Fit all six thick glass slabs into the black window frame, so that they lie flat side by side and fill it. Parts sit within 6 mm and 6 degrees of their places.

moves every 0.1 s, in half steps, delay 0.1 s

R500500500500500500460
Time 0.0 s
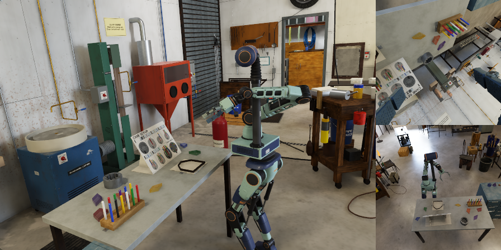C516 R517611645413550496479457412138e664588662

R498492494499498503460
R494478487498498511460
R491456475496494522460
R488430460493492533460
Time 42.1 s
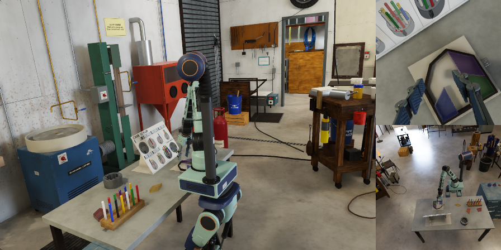C516 R476691709482595526574495567064e510551651

R441478407488538501500
R435486399482540505500
R436494396480542506500
R435500395477542506500
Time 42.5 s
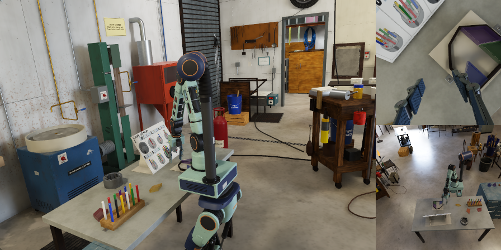C516 R464687689489597522590501543064e495545635

R434506393478542503500
R435510399484542501500
R444516408493538497500
R451518415499534496500
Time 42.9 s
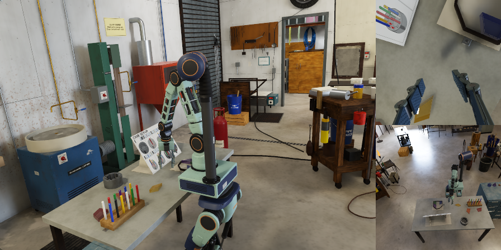C516 R450688667493599513599506512064e487544625

R454522420507532496500e444512448
R455524422513530494500e440516442
R457524425516530494500e436522432
R459524431516528494500e439526423
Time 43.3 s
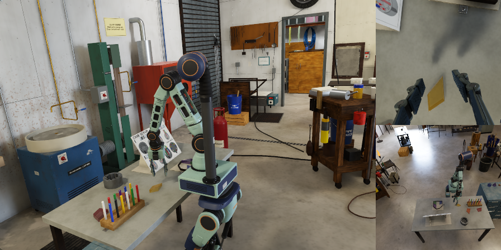C516 R440693650502598521599501489064e475546614

R466520441514524496500e450528428
R477514458511516498500e467522447
R489508476506510501500e483510471
R496504491503504501500
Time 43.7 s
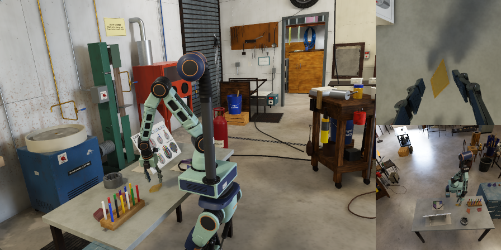C516 R434697639508595529596500474064e464552599

hold
R500500500
hold
R500502500
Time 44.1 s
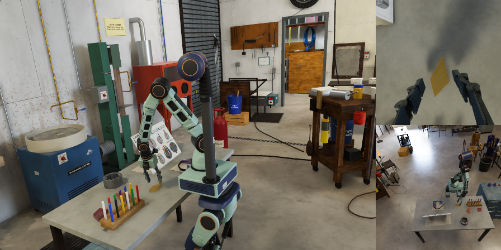C516 R434697639509595530596500473064e462552598

R500508500
R500518500500500500491
R499528498
R499532498
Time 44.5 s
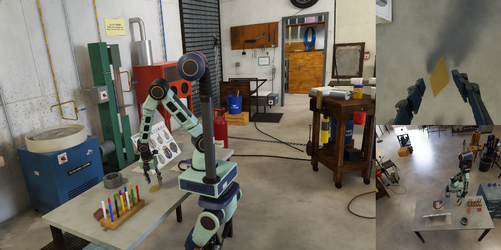C516 R434700639509595530596500473058e461553597

R499528498
R498520501498500501500
R498512501
R500506500
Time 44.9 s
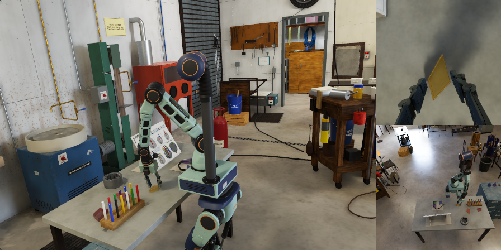C516 R433705639508595529596500473055e455557596

hold
hold
R500500500500500500480
hold
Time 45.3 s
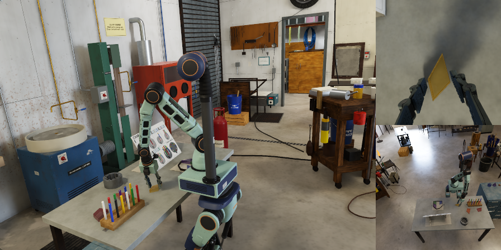C516 R433706638508595529596500473055e455558597

hold
hold
hold
hold
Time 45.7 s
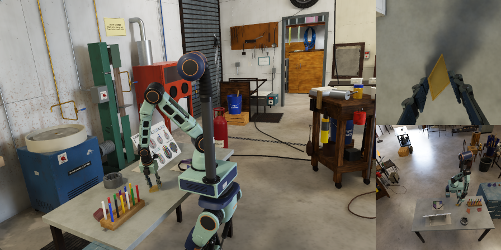C516 R433706638508595529596500473046e454558597

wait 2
R501492502
R503480505497498499500
R512464518493490500500
R523454535487482502500
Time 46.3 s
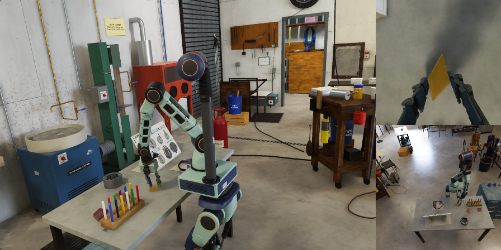C516 R434704639508595529596500473045e456556598

R533452550482474505500
R540456560479470504500e586460582
R540460564481466503500e579472565
R544466569486462504500
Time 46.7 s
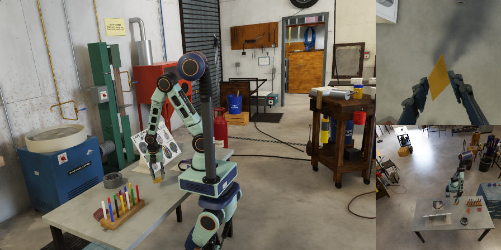C516 R440694649501598517600501491045e473547614

R549472573491460504500
R554478582497454502500
R563484595507446500500
R569494603514440500500
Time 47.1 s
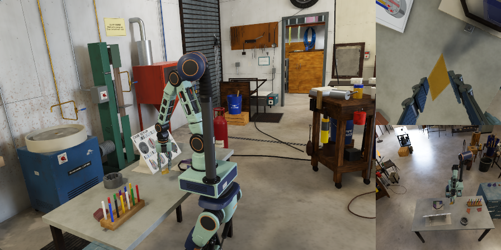C516 R450688664494599508598504521045e487544625

R568508599517444501500
R564518592517448501500
R559524585514450503500
R555526579509454506500e566526578
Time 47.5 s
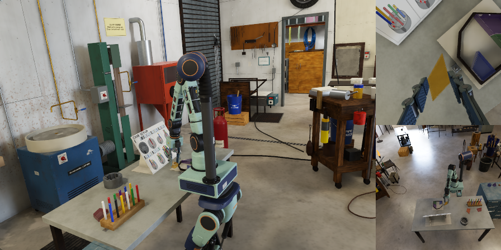C516 R465689685488598515580501560045e497545636

R549528573508460509500e580532577
R541528562507464510500e589536568
R533522546506472508500e575532551
R520512527503484505500e549522527
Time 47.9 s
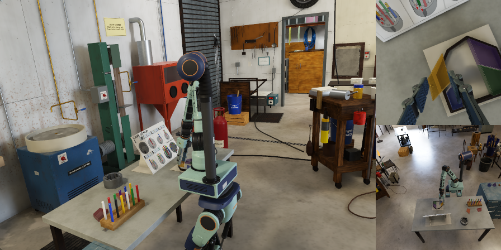C516 R475695701477596515558501582045e513552652

R508504512504494502500e524510511
Re506502501
R500500500500500500500
hold
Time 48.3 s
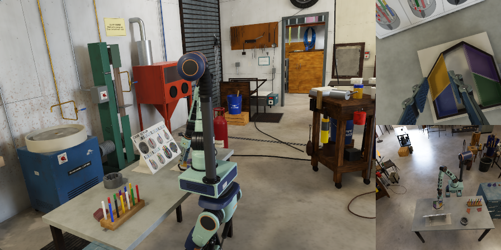C516 R478697704473595516552501586045e520554656

hold
hold
R500502500
R502506499
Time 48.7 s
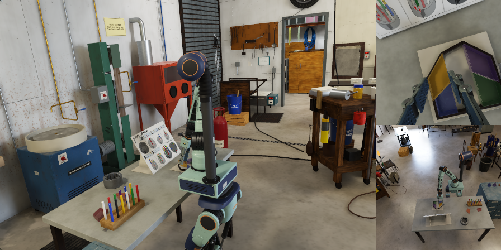C516 R478697705473595515552501586045e520555656

R502508499
R500510500
R500510500
R500510500
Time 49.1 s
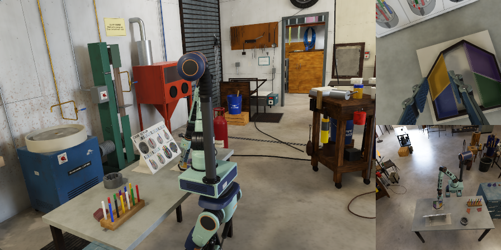C516 R478699704473595515552501586045e520556658

R500510500
R500510500
R500508500
R502508499
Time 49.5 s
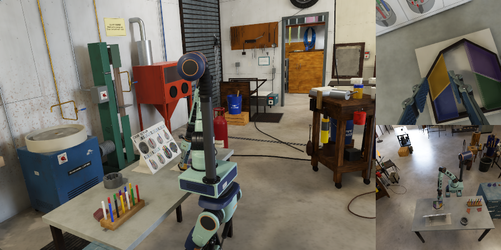C516 R478702705473595515552501586045e520557660

R502510499
R500510500
R500508500
R500504500
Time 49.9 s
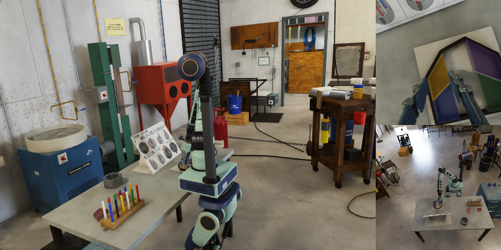C516 R478704704473595515552501586045e520559662

hold
hold
R500502500500500500510
R500502500500500500507
hold
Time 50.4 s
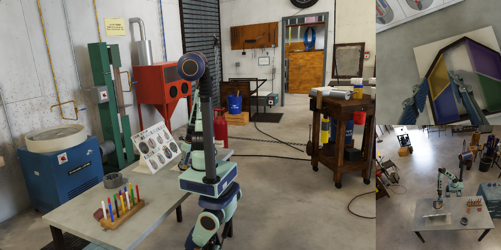C516 R478704704473595515552501586047e520559662

hold
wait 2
R498492497500498500500
R492482491502494499500
R477472479506482494500
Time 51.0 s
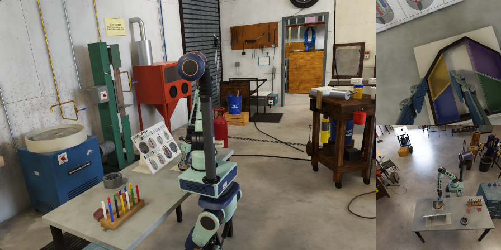C516 R478704704473595515551501586052e520559662

R458464463509468489521
R439458444515452483500
R425456430520440479500
R415460422519432478500
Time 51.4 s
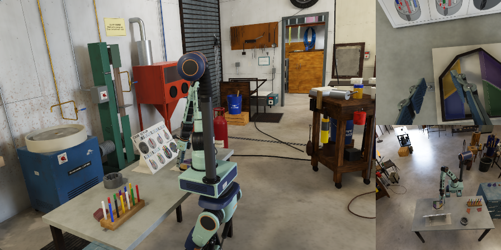C516 R470696697477596516530491595061e510551652

R412466419517430479500
R407472415515424483500
R407478411512422485500
R408486412511422491500
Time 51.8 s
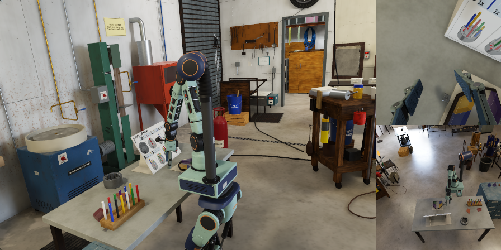C516 R451689679482597519475477594073e494545635

R404492410510418493500
R407500411512420497500
R407506411513418498500
R411510413512422497500
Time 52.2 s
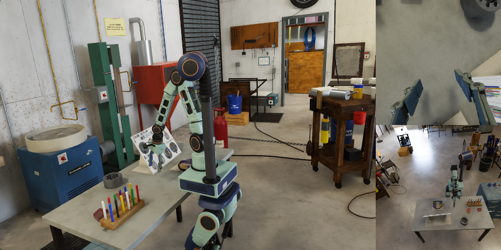C516 R430687661478596516425473561074e487544628

R412514414510424493500
R415520419508428487500
R419522424506430479500
R422524429502436477500
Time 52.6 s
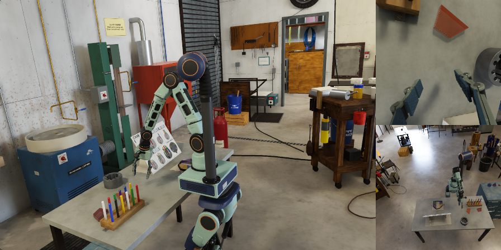C516 R411690642477597511403476508074e476548629

R423526431499436474500
R431526436498440475500
R442524445494450480500
R457516461494464487500
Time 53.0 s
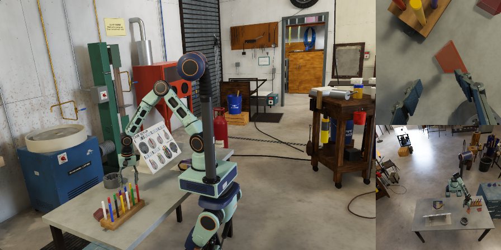C516 R395695628493600503408495461074e459562638

R472510476497476492500
R486506486498488497500
hold
hold
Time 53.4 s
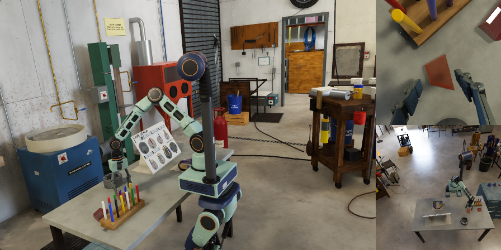C516 R388698621501600500417500444074e451570641

hold
R500506500
R498514501500500500491
R500524500
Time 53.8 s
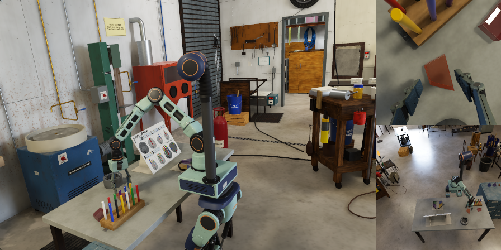C516 R388698622500600499417500444073e451570641

R500530500
R500530500
R500524500
R500516500
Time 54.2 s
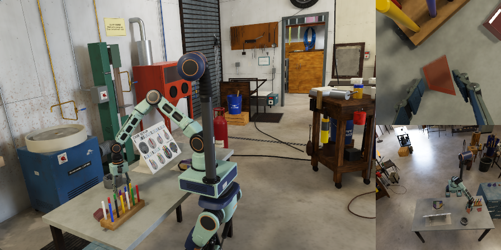C516 R388704622500600499417500444065e448573642

R500508500
hold
hold
R500500500500500500480
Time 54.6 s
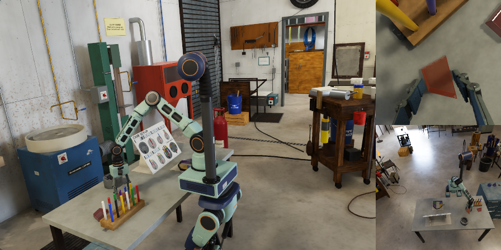C516 R388706622500600499417500444065e447575642

hold
hold
hold
hold
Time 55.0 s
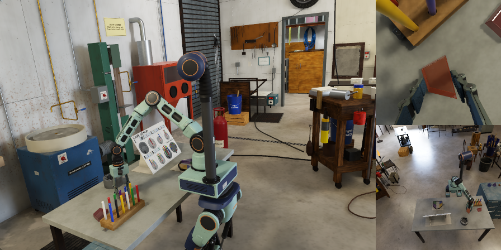C516 R388706622500600499417500444056e447575642

hold
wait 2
R501492502
R503482505501502502500
R513470513502510506500
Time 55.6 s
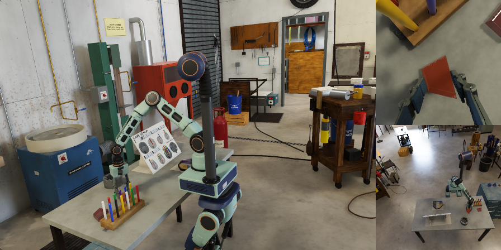C516 R388706622500600499417500444055e448574642

R527462526504522509500
R547456546504538514500
R560456561503550519500
R572460572501556523500
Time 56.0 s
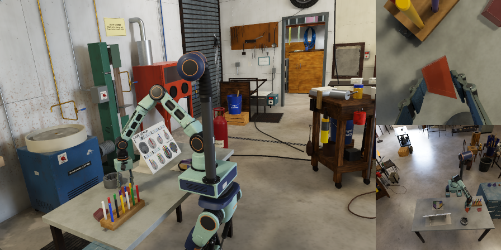C516 R394698628493600503409495459055e457564639

R578464578502562525500
R581468583499566524500
R580472581496564519500
R580478584494564513500
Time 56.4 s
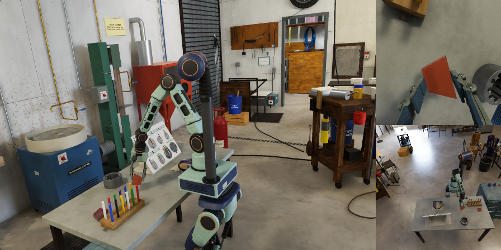C516 R408691642478597509402478496055e475549631

R579484587492566510500
R578490585492568506500
R580494588492568506500
R580498588492568506500
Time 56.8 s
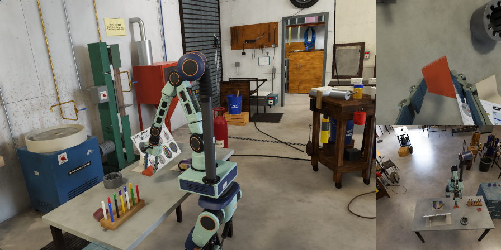C516 R428687662475595517419470550055e486545630

R581500590493568507500
R580504588493568507500
R577506583492566506500
R574510583489564505500
